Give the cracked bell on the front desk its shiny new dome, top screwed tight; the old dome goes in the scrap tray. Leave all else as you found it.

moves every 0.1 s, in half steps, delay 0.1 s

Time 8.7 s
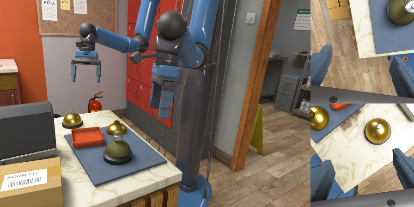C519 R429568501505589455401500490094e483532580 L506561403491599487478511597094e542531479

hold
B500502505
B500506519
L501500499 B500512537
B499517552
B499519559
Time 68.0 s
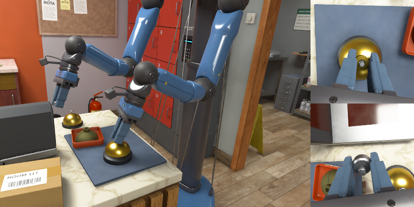C519 R414581455476591467437511577028e471556535 L474593418464592485461500592021e553563477

R522500487 L500500500500500500540
R536500478 L501498501500500500540
R546500469 L501498501500500500540
R552502466 L501500501500500500540
R553502465 L500500500500500500540
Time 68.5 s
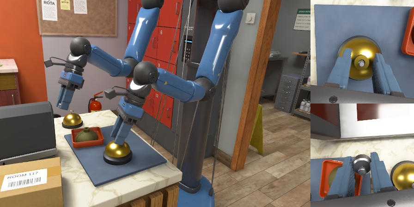C519 R422581450476591467437511577028e475556533 L474592418464592485461500592050e553563477

R564502458501498499500 L501502501500500500537
R574502454504494498500 L501502501497500503500
R575502455508486497500 L504506501492498515500
R571504459515478495500 L504508501489496525500
R567502464519472493500 L501508501486496530500
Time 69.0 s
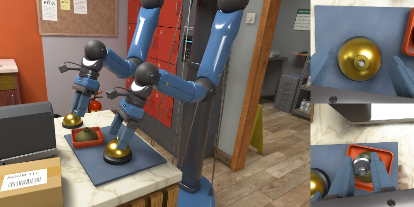C519 R441582438480593470431508572028e480553525 L475594418458589481460500592094e558565481

R561502468519470493500 L500506500482496532500
R558502469518470492500 L497504500482494532500
R556502470518470492500 L497504500483494533500
R556502470519470493500 L497504500483496533500
R558502469519470493500 L499504499483496533500
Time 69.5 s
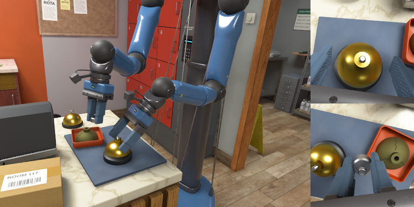C519 R457584429492598484414501551028e482544512 L474595418435568466455502589094e571567493

R560502466519472493500 L499502499483496533500
R559504467518474495500 L499502499485496532500
R554506470512480495500 L499502499485496532500
R544508475505488497500 L499504499483496531500
R529506483 L499506501486496525500
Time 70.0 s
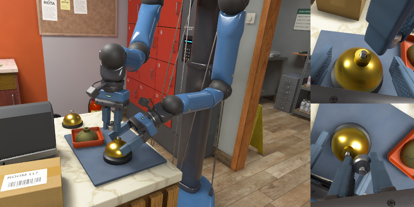C519 R473586420499600499405500530028e486531499 L474596417420540455452500588094e578567500

R514502491501500499500 L501508501491496519500
R505500497 L501506499
L500502497497498503500
hold
R500500500
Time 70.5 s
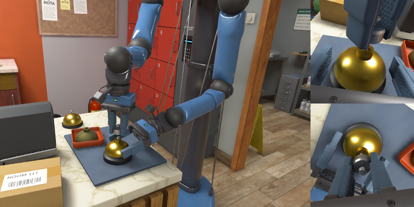C519 R476586418500600500404500529028e487530497 L474598417417527451449500586094e579567500

L500498503
hold
hold
R500504500
R500510497
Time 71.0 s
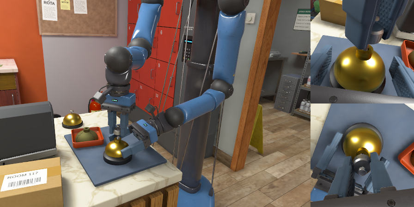C519 R476587418500600500404500529028e487529497 L474598417417528451449500586094e579567500

R500512497499500501500
R500510500
R501510501
R500508500500502500500
R500504500500516500500
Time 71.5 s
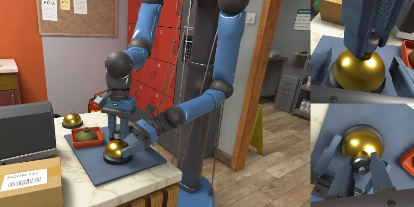C519 R476590418500600500404500530028e487529497 L474598417417527451449500586094e579567500

R500502500500534500500 L500500500500500500476
R500502500501562501500
R500502500501588501500
R500502500501602501500
R500502500501606501500
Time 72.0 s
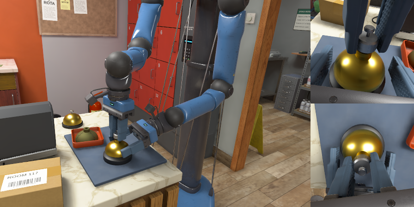C519 R476590418500600500441500581028e487529497 L474598417417528451449500586081e579567500

R500502500501608501500
R500502500501610501500
R500502500501610501500
R500502500503608500500
R500502500503608500500
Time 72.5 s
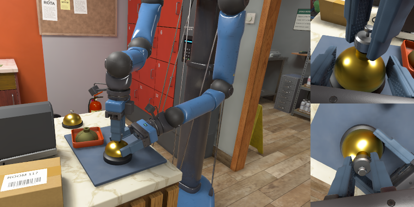C519 R476590418500600500539500592028e487529497 L474598417417528451449500586081e579567500

R500502500501608501500
R500502500500608500500
R500502500501608499500
R501502499501608499500
R501502499501608499500
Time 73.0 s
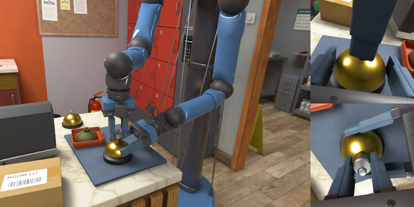C519 R476590418500600500599500515028e487529497 L474598417417528451449500586081e579567500

R500502500501608499500
R500502500501608499500
R500502500501608499500
R500502500500608500500
R500502500500608500500
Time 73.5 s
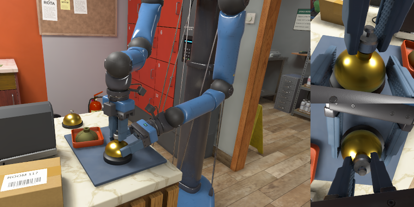C519 R476590418500600500564500423028e487529497 L474598417417528451449500586081e579567500

R500502500500608500500
R500502500500608500500
R499502499499608499500
R499500499500608500500
R499500499500608500500
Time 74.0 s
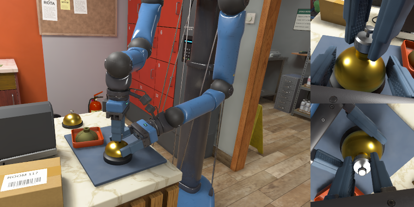C519 R476590418500600500468500405028e487529497 L474598417417528451449500586081e579567500

R499500499500608500500
R499500499500606500500
R500500500499604501500
R500500500499598501500
R499500499500574500500
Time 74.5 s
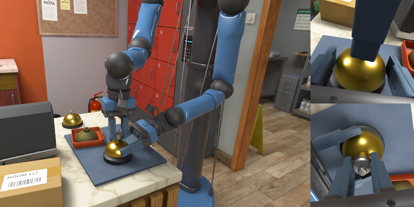C519 R476590418500600500403500475028e487530497 L474598417417528451449500586081e579567500

R500500500500548500500
R500500500500524500500
R500500500500508500500
hold
hold
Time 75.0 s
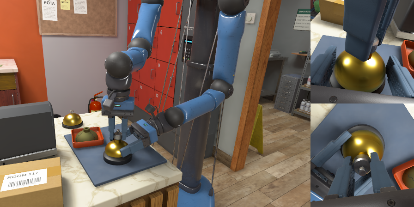C519 R476590418500600500400500498028e487529497 L474598417417528451449500586081e579567500

R500502500500500500511
hold
hold
hold
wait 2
R500498500500490500500
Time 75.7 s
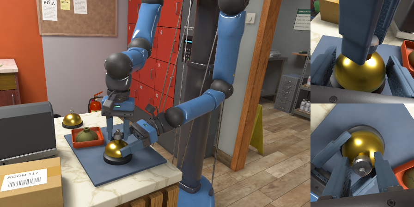C519 R476591418500600500400500498039e487529497 L474598417417528451449500586081e579567500

R500498500500476500500
R500498500500452500500
R500500500500422500500 L500498500
R500500500500402500500
R499500501500396500500
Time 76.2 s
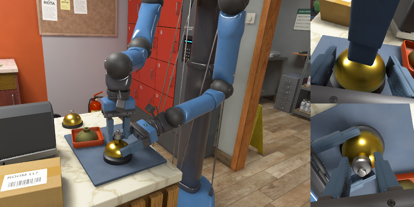C519 R476591418500600500417500445039e487529497 L474598417417528451449500586081e579567500

R500498503499394499500
R501498501499392499500
R500500500500392500500
R500500500500392500500
R501500501500392500500
